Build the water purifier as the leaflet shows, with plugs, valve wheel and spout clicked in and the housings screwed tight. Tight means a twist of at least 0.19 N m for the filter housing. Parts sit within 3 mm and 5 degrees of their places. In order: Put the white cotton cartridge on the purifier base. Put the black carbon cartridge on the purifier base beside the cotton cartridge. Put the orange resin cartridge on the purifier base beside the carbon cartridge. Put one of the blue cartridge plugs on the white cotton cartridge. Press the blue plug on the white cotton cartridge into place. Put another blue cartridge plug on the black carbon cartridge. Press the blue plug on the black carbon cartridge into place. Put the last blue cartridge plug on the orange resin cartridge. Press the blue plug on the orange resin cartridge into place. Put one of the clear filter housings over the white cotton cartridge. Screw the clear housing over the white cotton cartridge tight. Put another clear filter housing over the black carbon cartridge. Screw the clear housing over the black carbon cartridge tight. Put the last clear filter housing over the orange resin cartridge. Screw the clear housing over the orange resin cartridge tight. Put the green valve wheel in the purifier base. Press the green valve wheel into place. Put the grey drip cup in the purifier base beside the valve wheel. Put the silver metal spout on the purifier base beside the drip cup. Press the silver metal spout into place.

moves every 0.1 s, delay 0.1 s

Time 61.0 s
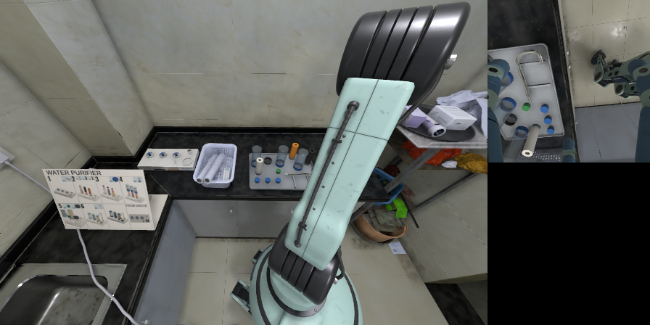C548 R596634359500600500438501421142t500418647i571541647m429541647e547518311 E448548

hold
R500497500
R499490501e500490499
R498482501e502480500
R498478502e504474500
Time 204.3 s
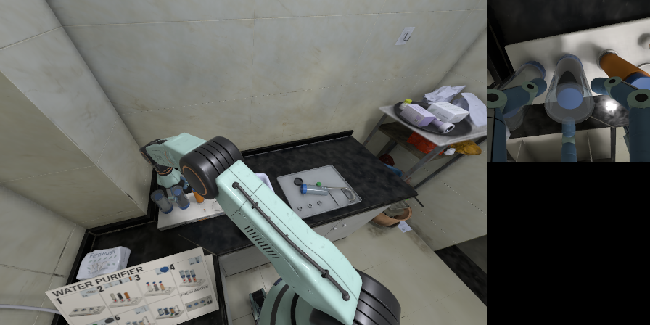C548 R421663355499600500591501458062t500461647i534519647m466519647e483565306 E484548

R500500500500496499500
R500500500500477500500
R500501500500456500500
R500500500500446500500
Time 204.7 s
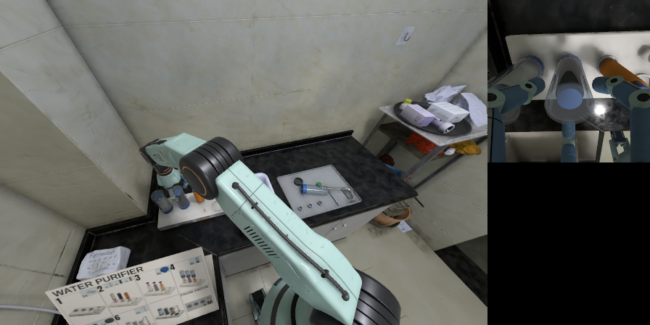C548 R421663355500600500596500471064t500460647i535520647m465520647e483565306 E484548

R500500500500445500500
R500500500500446501500
R500500500500445501500
R500500500500444500500
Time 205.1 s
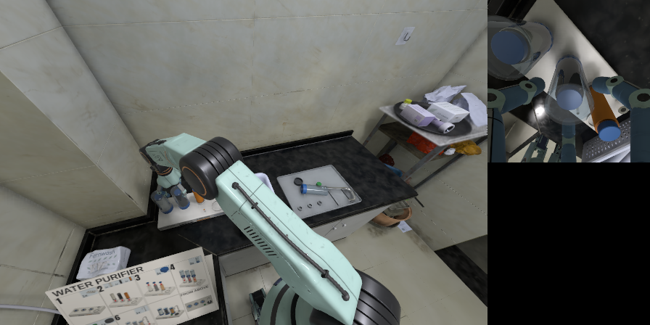C548 R421663355500600500580500559064t500460647i535520647m465520647e483565306 E484548

R500500500500445500500
R500500500500445500500
R500500500500445500500
R500500500500446500500
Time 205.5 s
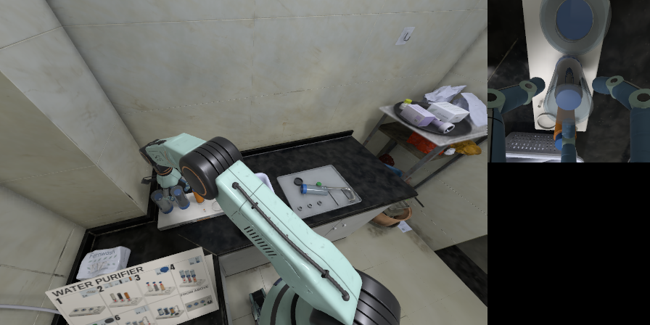C548 R421663355500600500520500598064t500460647i535520647m465520647e483565306 E484548

R500500500500445500500
R500500500500445500500
R500500500500444500500
R500500499499444500500
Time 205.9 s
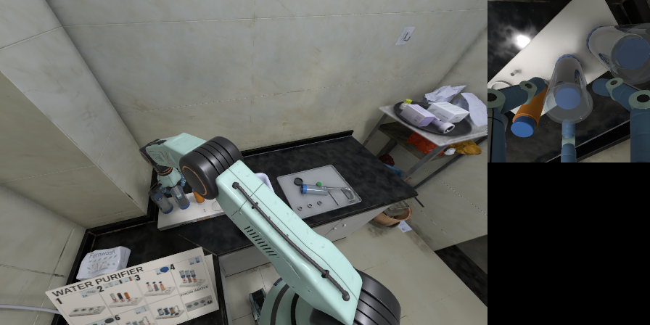C548 R421663355499600500433499574063t500460647i532521647m465520647e483565305 E484548

R500501499500448499500
R500501500500468500500
R500500500500489500500
hold
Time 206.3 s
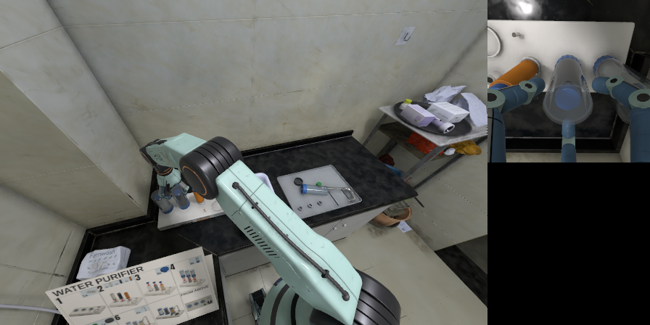C548 R422663355499600500403500523064t500460647i535520647m465520647e484565306 E484548

hold
R500500500500477500500
R500500500500457500500t500506500i494497500m506497500
R500500500500469500500t500502499i498499499m503499499
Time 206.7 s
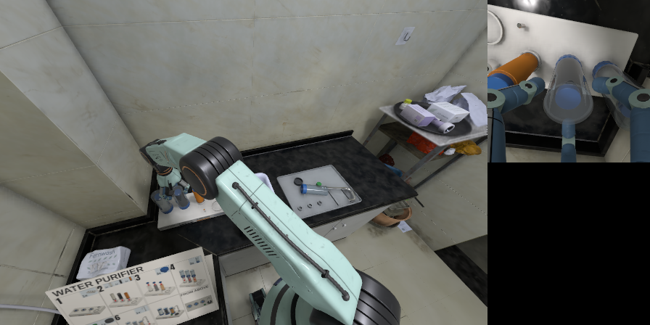C548 R422663355500600500400500500064t500460647i535520647m465520647e483565306 E484548

Rt500507499i491495498m509495498
Rt500505500i495498500m505497500
R500500500500500500500t500504501
Rt500502499i496498499m504498499
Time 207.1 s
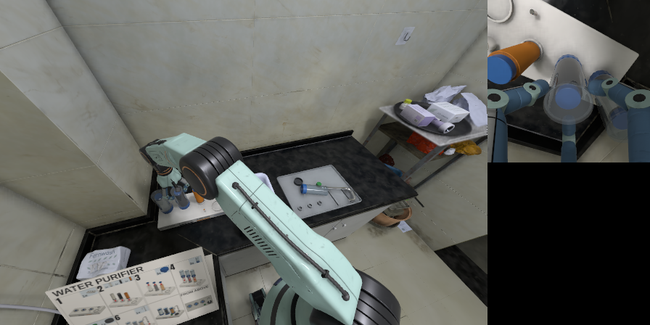C548 R422663355500600500402500482052t500465646i530517647m471517647e483565306 E484548

Rt500508497i488493495m512493495
Rt500514495i481489492m519489492
hold
hold
R500500500500523500500
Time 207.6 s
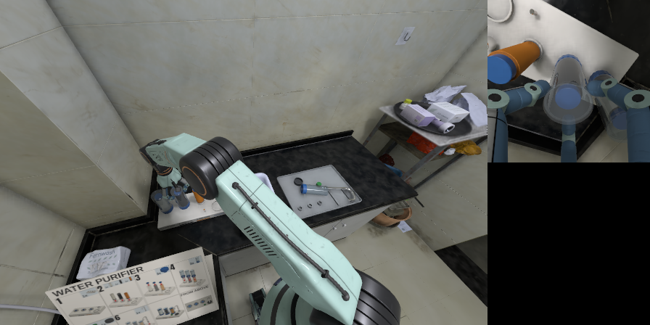C548 R422663355500600500402500482050t500466646i528516646m472516646e483565306 E484548

R500500500500546500500i482489493
R500500500500555500500
R500500500500555500500
R500500499500554500500
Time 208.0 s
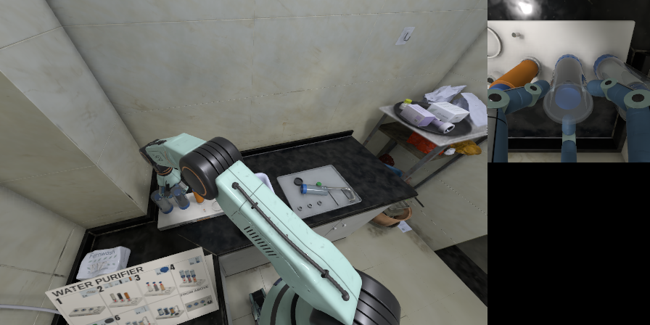C548 R421663355500600500407500536050t500466646i529516646m472516646e483565306 E484548

R500500499500555500500
R500500499500555500500
R500500499500555500500
R500500499500556500500
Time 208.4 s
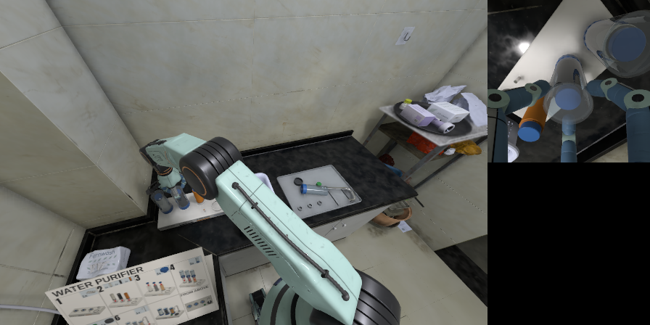C548 R422664355500600500463500593050t500466646i529516646m472516646e483565305 E484548

R499500499500555500500
R499500499500555500500
R499500500500555500500
R499500500500555500500
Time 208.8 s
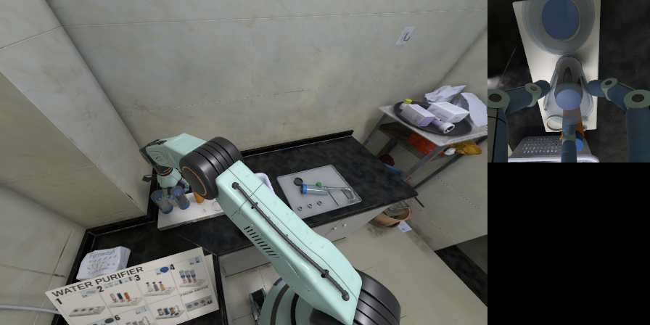C548 R422664355500600500534500594050t500467646i528516646m472517646e483565306 E484548

R499499500500555500500
R499499500500556500500
R499500500500556500500
R499499500500555500500
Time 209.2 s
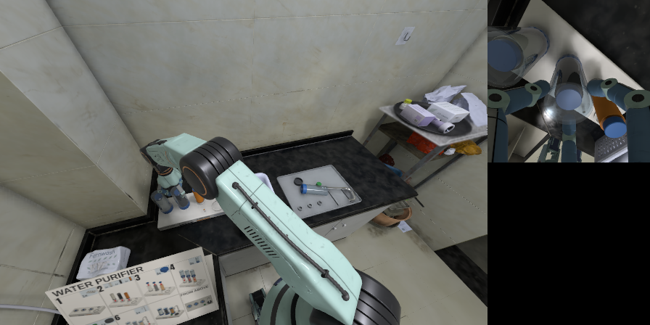C548 R422664355500600500596500528050t500467646i529516646m472517646e483565306 E484548

R499499500500551500500
R499499501500532500500i480493493m514486493
R499499501500512500500i477495492m512484493
Ri476498493m511480493
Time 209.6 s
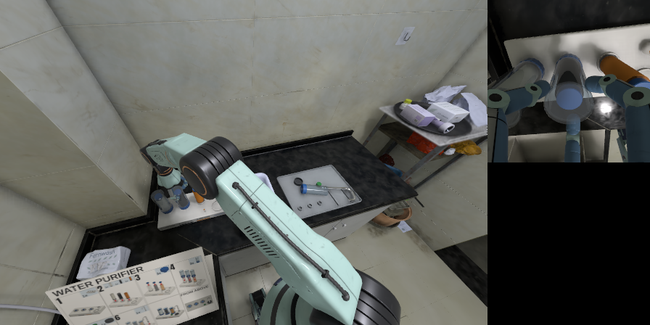C548 R422664355499600500593500464050t500467646i531512646m476521646e483565306 E484548

Ri476500493m510479493
Rt500510497i483496495m511487495
Rt500503499i494500499m503494499
Rt500499500i501500500m499501500
Rt500497500i503502500m497501500
R500499500t500495500i504503500m496502500
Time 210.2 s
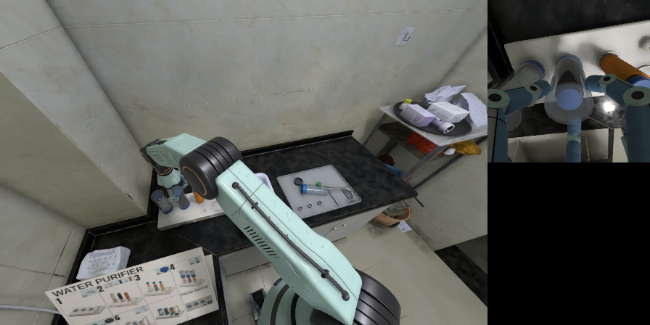C548 R421664355499600500592500460053t500466646i533511646m475524646e483565306 E484548

Rt500492500i505507500m491501500
Ri503507500m490499500
Ri501506500m493497500
Rm496497500
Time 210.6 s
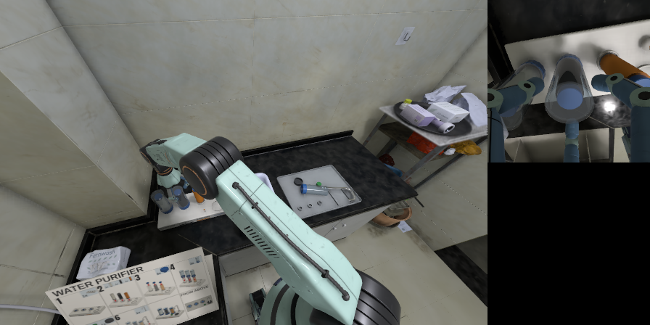C548 R421663355499600500591501459067t500459646i537518646m466524646e483565306 E484548

hold
Ri500501500
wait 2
R500490500
R502479500
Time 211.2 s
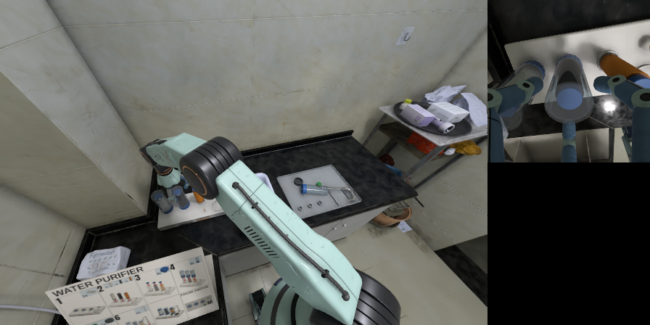C548 R422663355499600500591500459068t500458646i536520646m464521646e483565306 E484548

R513473501500502500500
R528475503500506500500t500493500i506504500m494503500
R544487506500509500500t500483500i515509500m485508500
R555499507500511499500t500484500
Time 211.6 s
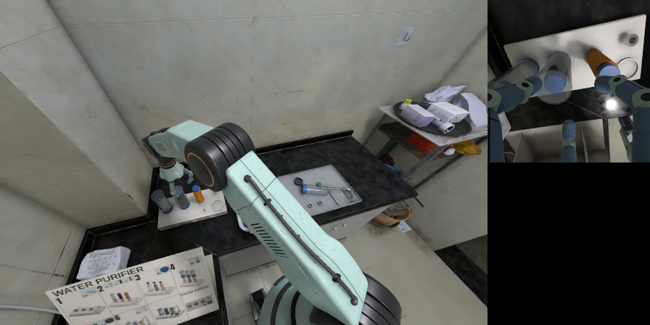C548 R430653356499600500589501454074t500454646i539522646m461522646e489555304 E484548

R558505507500511499500t500490500
R559506507500511500500
R560506507500512500500i501501500
R559506507500512499500
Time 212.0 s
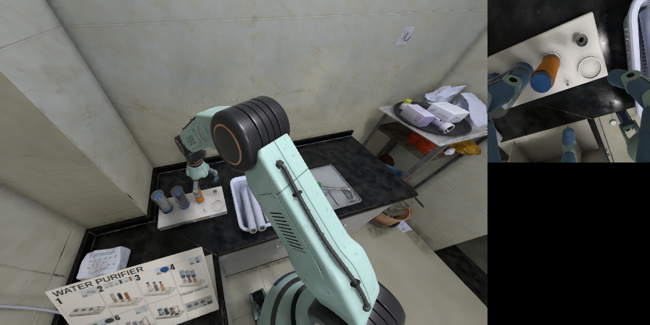C548 R456655359499600500580501439101t500441646i551529646m450529646e502543306 E484548

R560506507499512499500
R559506507499512499500
R559506507500512499500
R560506506500512499500
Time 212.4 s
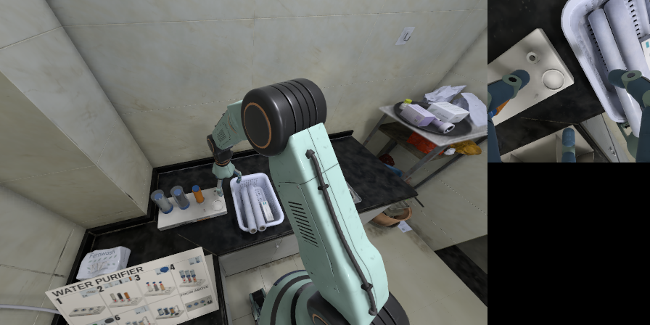C548 R482658362499600500567500426101t500441646i551529646m449529646e514537307 E484548

R559506507500512499500
R559506507500511499500
R560506507500511500500
R558506507500512500500
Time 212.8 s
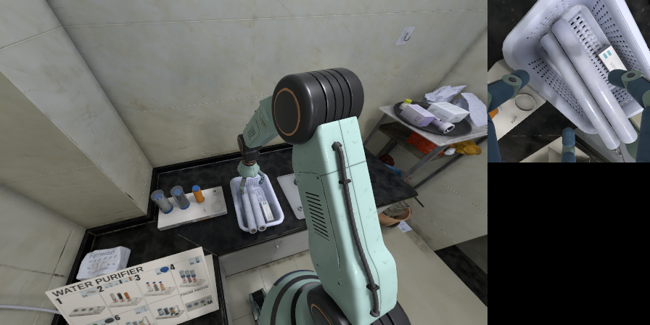C548 R508660364499600500553500415101t500441646i551529646m449529646e526533309 E484548

R558506507500512499500
R559506507500512499500
R560506507500512499500
R560506507500511499500
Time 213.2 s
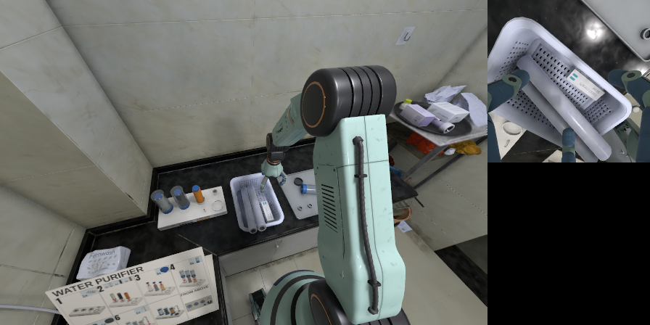C548 R535663367499600500536500407101t500441646i551529646m449529646e539533312 E484548

R558506507500511499500
R559506507500512499500
R559506507500512499500
R559506507500512499500
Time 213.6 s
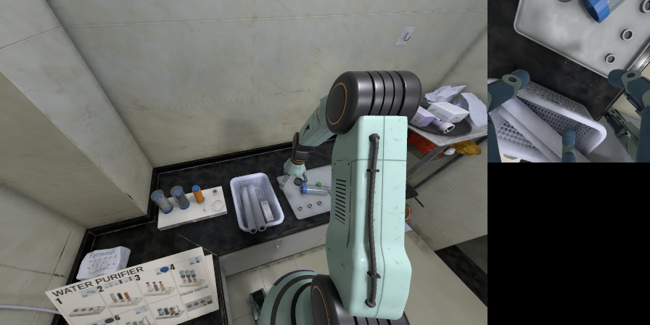C548 R561666370499600500519500402101t500441646i551529646m449529646e551535316 E484548

R560507507500512499500
R559507507501511499500
R558509507501511500500
R555513506500511500500
